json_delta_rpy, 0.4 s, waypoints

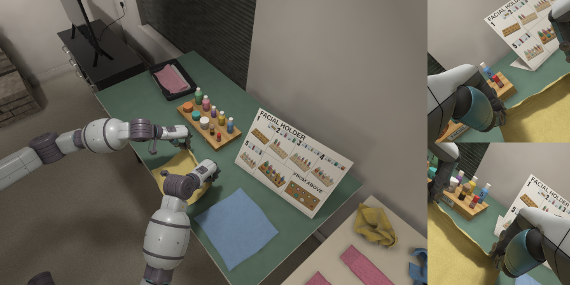R 1006 -110 84, 26 4 -96, 95 16 27, 0, tips 20 50 153, 34 59 154, 5 60 154. L 1021 91 88, 26 -5 -97, -95 17 -26, 0, tips 21 -50 154, 31 -64 155, 5 -60 154. Base. Camera 690 -558 1054, 37 48 -80, 79 -61 -1

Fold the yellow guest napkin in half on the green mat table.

{"right": {"position": {"x": 41.0, "y": -1.3, "z": -40.8}, "thumb": {"thumb_x": 3.6, "thumb_y": 21.2, "thumb_z": -8.3}, "index": {"index_x": -5.0, "index_y": -13.3, "index_z": -5.9}, "middle": {"middle_x": 1.2, "middle_y": -6.8, "middle_z": -4.0}}, "left": {"position": {"x": 42.6, "y": 1.2, "z": -43.8}, "rotation": {"roll": 0.4, "pitch": -0.1, "yaw": 0.1}, "thumb": {"thumb_x": 3.1, "thumb_y": -25.2, "thumb_z": -10.0}, "index": {"index_x": -2.7, "index_y": 18.3, "index_z": -7.3}, "middle": {"middle_x": 1.4, "middle_y": 5.8, "middle_z": -3.1}}, "base": {"forward": 0.1, "left": 0.0, "turn_left": 0.0}}
